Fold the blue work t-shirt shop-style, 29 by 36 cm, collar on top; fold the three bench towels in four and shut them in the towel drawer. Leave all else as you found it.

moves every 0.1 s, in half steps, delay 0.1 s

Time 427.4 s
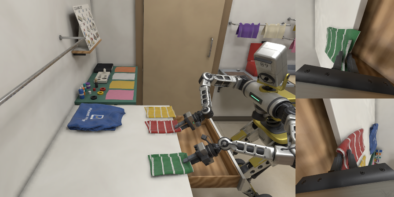C528 R548686491418557498443418498015e605629559 L550686421418557497557582502016e661644394

R497498500500500500497 L500496500500500500497
R497496500 L497496500
R498496499500500500495 L497498500500500500494
L497498500
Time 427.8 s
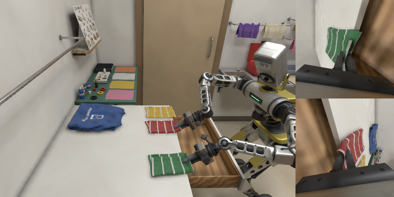C528 R547685491418557498443418498007e605628559 L549685421418557497557582502005e660644394

R499500502
L500500500
hold
hold
hold
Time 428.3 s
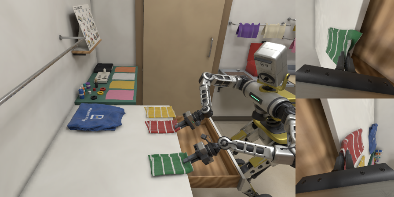C528 R547684492418557498443418498007e605628559 L549685421418557497557582502005e660644394

R498500499 L498500499
hold
hold
hold
hold
L500500500
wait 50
R502494501500500497500e502488501 L502494501501500498500
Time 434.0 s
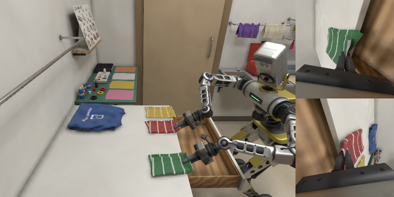C528 R547684491418557498443418498007e605628559 L549684421418557497557582502005e660644394

R503486500501500496500 L503486500501500496500
R504478501500500493500 L504478501500500493500
R504474501500500493500 L504472501500502493500
R504470501500500493500 L504470501500502493500
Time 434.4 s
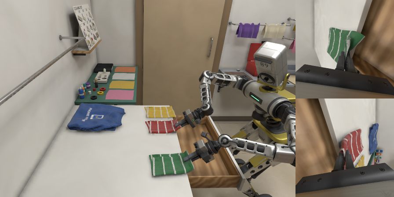C528 R548681492420560498440420498007e605626559 L550681421420560497560580502005e660642394

R506468499500498490500 L504470501500500493500
R504470501500500490500 L503470502501500491500
R503470500500500493500 L503470502500500490500
R504470498500500493500 L504470501499500492500
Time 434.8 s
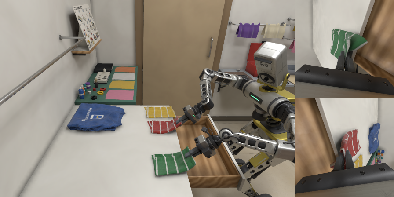C528 R549675492424565498435424498007e606622561 L551674421424565498565576502005e659639394

R504470498500500493500 L504470501500500493500
R504470498500500493500 L503470502500500493500
R503470495500500493500 L503472502500500493500
R503470495500500493500 L503470502500500493500
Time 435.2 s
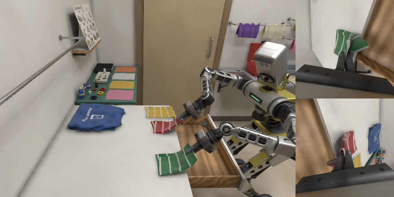C528 R550668491428569498431428498007e607619561 L552668421428569498569572502005e658635395

R505470493500500493500 L503470502500500493500
R503470495500500493500e507480490 L502470504500500493500
R502470494500500493500 L502470504500500493500
R503472492500500493500 L504470505500500493500
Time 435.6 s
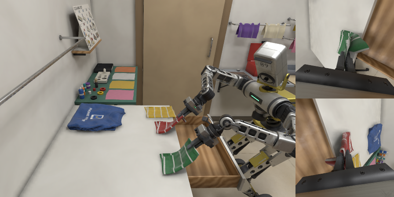C528 R550661490432573498427432498007e608616560 L552662422432573498573568502005e656632396

R505472493500500493500 L504470505500500493500e491478509
R506472495500500493500 L505472503500500493500e491476509
R506470495500500493500 L505472503500500493500
R506470492502500494500 L505472503500500493500
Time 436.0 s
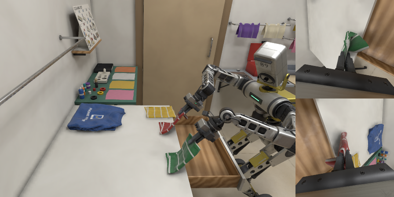C528 R551655488436577498423436498007e609613558 L553655423436577498577564502005e655628398

R506472492502500494500 L507472505500500493500
R506472492499500494500 L507472505500500493500
R506472492499500494500 L507472505500500493500
R509472491500500493500 L507472505
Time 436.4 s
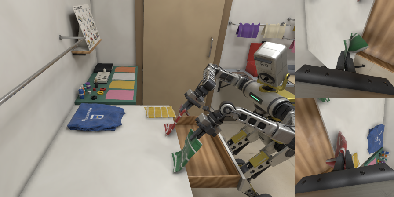C528 R553649487440580498420440498007e610611556 L554649424440580499580560502005e653625400

R509472491500500493500 L507472507499500494495
R509472491500500493500 L507472507500500493500
R507474490502500494500 L508472506500500493500
R508474489501500496500 L509474504500500493500
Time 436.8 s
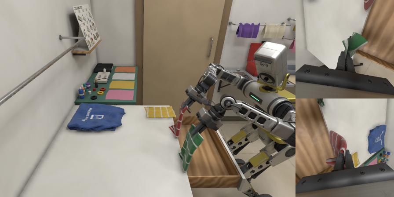C528 R554643485444583498417444497007e612609552 L556643425444583499583556502004e651622402

R510472490499500494500 L510472507500500493500
R510472490500500493500 L509472509500498493500
R510474490502500494500 L507474507500498493500
R509480491501500496500 L508480506
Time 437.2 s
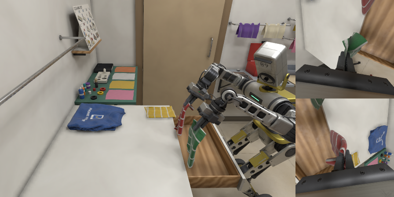C528 R556637482448586498414448497007e614607548 L558637427448585498585552503004e650618405

R505486493 L507486505501502496500
R502492497 L503492502
hold
hold
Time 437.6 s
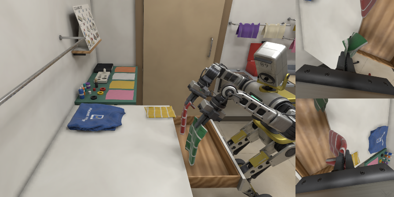C528 R557634481450586498414450497007e616606545 L559634428450587499587550502004e649616406

hold
hold
hold
hold
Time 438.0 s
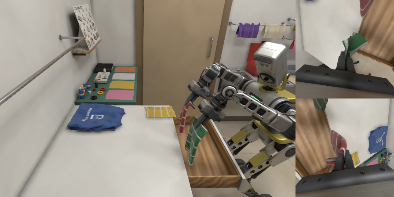C528 R557634481449586498414449497007e616606545 L559634427450587499587550502004e649616406

hold
hold
hold
hold
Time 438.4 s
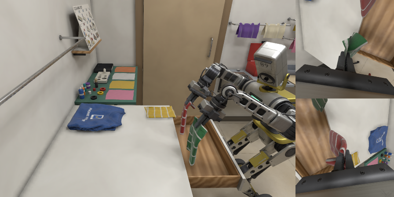C528 R557634481449586498414449497007e616606545 L559634427450587499587550502004e649616406

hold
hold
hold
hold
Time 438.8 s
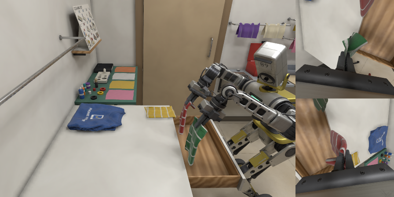C528 R557634481449586498414449497007e616606545 L559634427450587499587550502004e649616406

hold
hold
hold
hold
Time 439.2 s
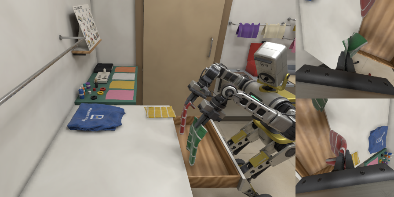C528 R557634481449586498414449497007e616606545 L559634427450587499587550502004e649616406

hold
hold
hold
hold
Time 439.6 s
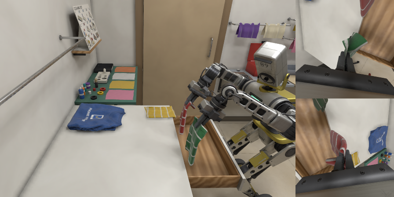C528 R557634481449586498414449497007e616606545 L559634427450587499587550502004e649616406

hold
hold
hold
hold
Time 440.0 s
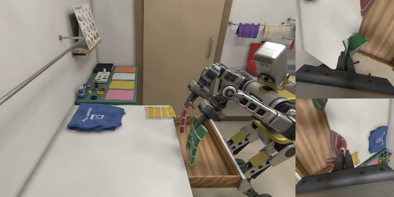C528 R557634481449586498414449497007e616606545 L559634427450587499587550502004e649616406

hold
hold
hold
R501500498
R502504497 L502504504
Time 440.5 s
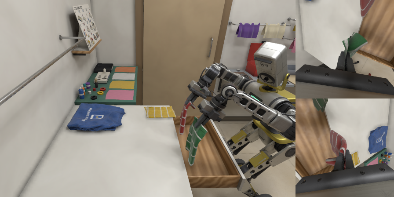C528 R557634481449586498414449497007e616606545 L559634427450587499587550502004e649616406

R506510495500500497500 L506512509
R509518491 L508520513500498500500
R511522488 L508524516
R512526489 L508526516e507504493
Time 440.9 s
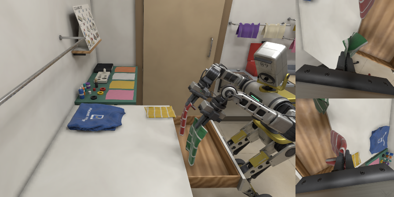C528 R559636480451587498413450497007e615607544 L560637429450587499586550503004e649617405

R511528491e499502502 L508526513
R507528493e497504500 L506526512500500500500
R505526493e496508499 L503528510
R502530494 L503530507
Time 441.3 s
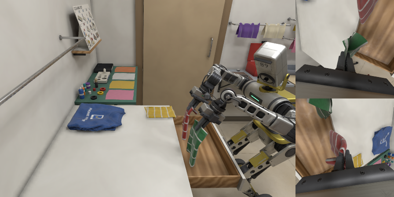C528 R561643478450587498413450497007e614609544 L562643432450586498586550503004e651619403

R501530496 L502530504
R501530496 L501530506
R501532496 L501532506
R502532497 L502532504
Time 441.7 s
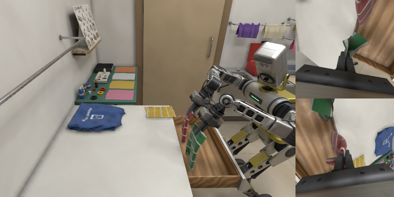C528 R561649477450587498413450497007e613611545 L562649433450586498586550503004e651622402

R501532498 L500532503
R501530498 L500532503
R501530498 L503530502
R504530498 L504530501
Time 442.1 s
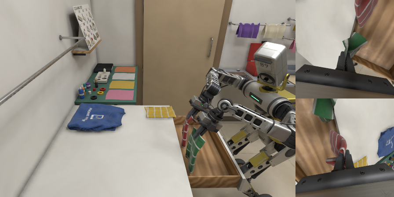C528 R561656476450587498413450497007e612614545 L562656434450587498586550503004e651625401

R506530499500500497500 L507530500500500497500
R510528500 L510530502
R513528499500500497500 L513528502500500497500
R514528498e497504500 L514528500500500497500
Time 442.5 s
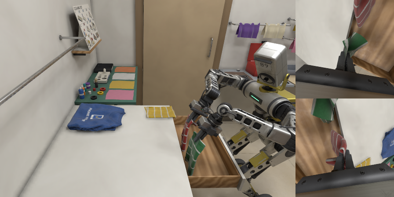C528 R563662476452587498413452497007e611617546 L564663435451587498587549503004e652627400

R516528499501500496500 L514528500501500496500
R517526500 L516526502
R517524500501500496500 L517524500501500496500
R518524498501500496500 L519524501501500496500
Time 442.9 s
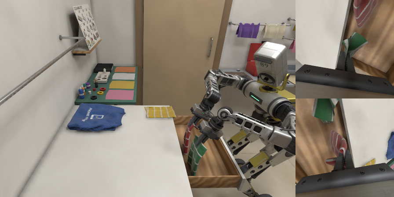C528 R566668476454589498411454497007e610619546 L567669435453588498588547503004e654630398

R520522499499500494500 L519524501500500493500e509500494
R520522499499500494500 L522524501500500493500
R521520498502500494500 L522522501500500493500
R524520497502502494500 L523522499
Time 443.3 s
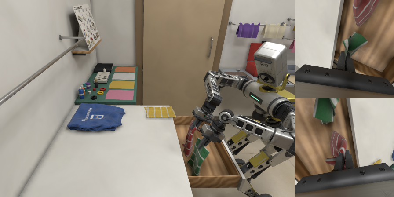C528 R570673475457590498410457497007e609621547 L571674435456590499590544503004e656630397

R524520497499500494500 L523520502501500496500
R526518498499500494500 L525520503500500493500
R526518498501500496500 L526518501500500493500
R523514499501500496500 L522514501501500496500
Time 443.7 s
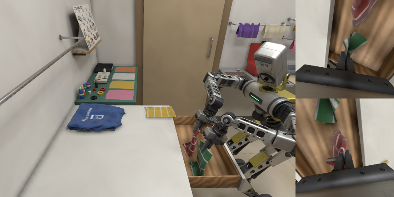C528 R575678475461592498408461498007e609623547 L576678435460592498592540503004e658632395

R516510499501500496500 L516510502501500496500
R507504500 L507506500
R503500500500500500495 L503502500
R500498500500500500500
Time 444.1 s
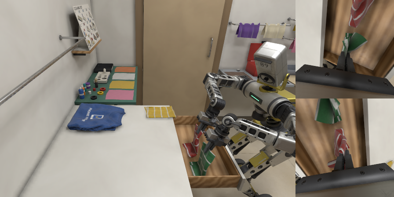C528 R579680475463593499407463497005e609624547 L580681435463593499593537503004e659633395

hold
hold
hold
hold
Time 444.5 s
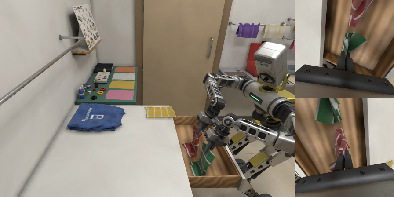C528 R579680475463593499407463497004e609624547 L580681435463593499593537503004e659633394

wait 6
R497498500499500502500 L496496499499500502500
R490494500500500503500 L491492499500500503500
R484488501499500504500 L486486500499500504500
R480486501499500504500 L480482501499500504500
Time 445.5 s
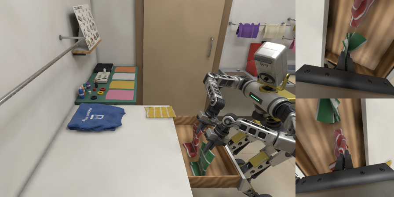C528 R577679475462592499408462497004e609623547 L578679435461592499592539503004e659632395

R477486501500500507500 L478480499499500504500
R478486499500500507500 L478484499501500506500
R478488499501500506500e505488493 L478486499500500507500
R477488498499500504500 L478486499500500507500
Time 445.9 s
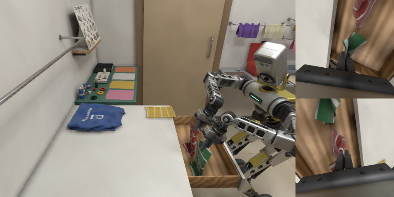C528 R573676475458591499409458497004e609622547 L574676435457590499590543503004e657632396

R477490498498500506500 L478486499
R476492500500500507500 L476488500499500504500
R471492499501500506500 L473490500499500504500
R467492499499500504500 L470492498499500504500
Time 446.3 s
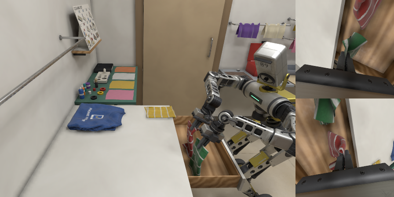C528 R568674475454589499411454497004e610621546 L569673435454589498589546503004e655631397

R467494499499500504500 L470492498499500504500
R468496500499500504500 L471492499499500504500e489494509
R476496500499500504500 L478494499499500504500e493490507
R483498500499500504500 L486496500499500504500e494494505
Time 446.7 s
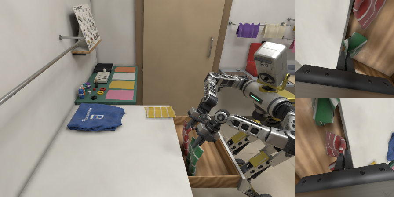C528 R560673475451587498413451497004e610622544 L562671435451587498587549503004e652630400

R494504498 L496504499
R506510499501500498500 L503514500501500498500
R513518499501500496500 L512522501501500496500
R518522498499500494500 L517526500502500494500
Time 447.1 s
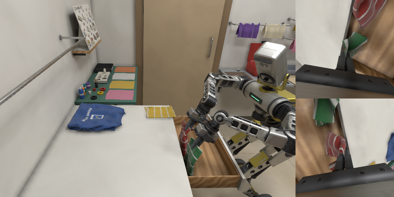C528 R560674474451587499413451497004e610623543 L562673435451587498587549503004e651630400

R520522499499500494500 L519524501500500493500
R520518499501500496500 L519520501
R520516499502502494500 L519518501499500494500
R523514499500500493500 L520518499500500493500
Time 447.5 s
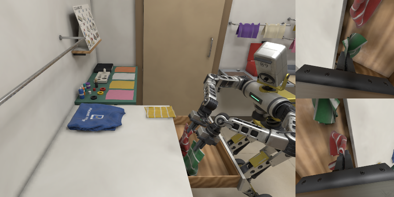C528 R564678474454589499411454497004e609625544 L566678435454589498589546503004e653632399

R524514500499500494500 L522516501502500494500
R523514502501500496500 L523514502502500494500
R520510499501500496500 L520510499
R514506500501500496500 L514506500500500497500
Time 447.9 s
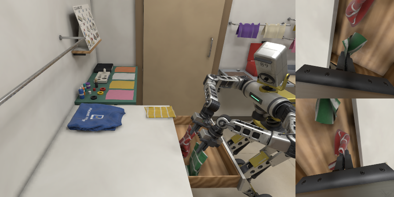C528 R570681474458591499409458497004e609626545 L571681435458591499591542503004e655633397

R507504500 L507504500500500497500
hold
L500500500
R500498500
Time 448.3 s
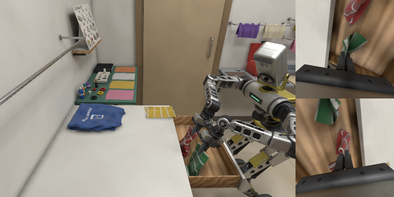C528 R571682474460591499409460497004e609626545 L572682435459591499591541503004e655633397

hold
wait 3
R497496500 L503502500
R494490501e503488500 L507504500
R490482503 L512508501500500497500
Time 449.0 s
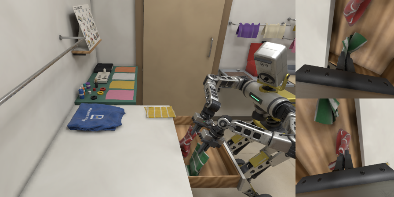C528 R570681474460591499409460497004e609626545 L572682435459591499591541503004e655633397

R489480502 L513510502499500494500
R486478502 L514512500
R486476502 L514512500501502496500
R486476502 L516512499501502496500
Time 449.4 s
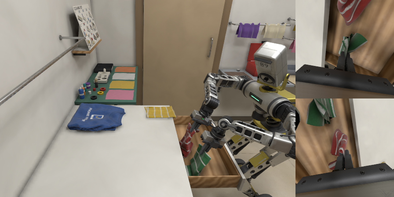C528 R567676475459591499409459497004e610623545 L575684435462592499592538503004e657634396

R486478502 L516512502501500496500
R486480502 L517514500501500496500
R484478501 L517514500501500496500
R484478501 L516514502499500494500
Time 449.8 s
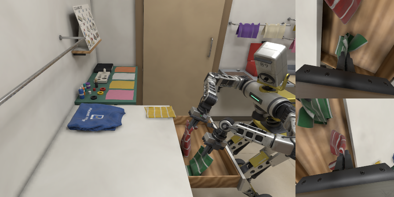C528 R564672475460591499409460497004e610622544 L578687435464593499593536502004e658635395

R484478501499500502500 L516514502499500494500
R480476501 L516514502502500494500
R478474499 L517516500502500494500
R480474501500500503500 L517516500499500494500
